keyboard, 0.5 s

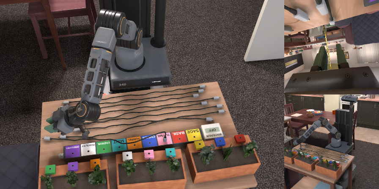R -350 1036 654, -83 55 3, -4 0 -100, 24. Base. Camera 1886, 0 79 61, 100 0 0

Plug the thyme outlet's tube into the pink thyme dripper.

> a14 f22 j1
